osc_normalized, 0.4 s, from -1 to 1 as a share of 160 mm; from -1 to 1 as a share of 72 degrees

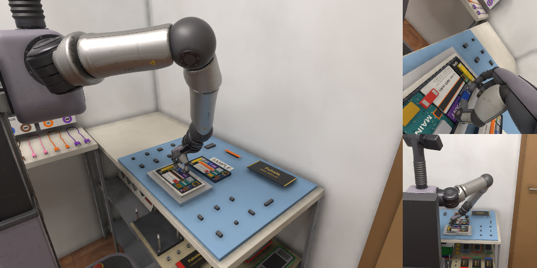R 351 -149 41, -3 0 -100, 0 100 0, 12, tips 14 21 91, 14 55 92, 6 37 53, -8 36 47. Base. Camera -28 -756 486, 56 72 -40, 78 -62 -2

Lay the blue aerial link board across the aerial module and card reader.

[0.005, 0.001, -0.023, -0.011, 0.003, 0.004, 1.00, -0.003, 0.006, -0.001, 0.000, 0.000, 0.000, 0.000, 0.000, 0.000, 0.000, 0.000, 0.000, 0.000, 0.000, 0.000]
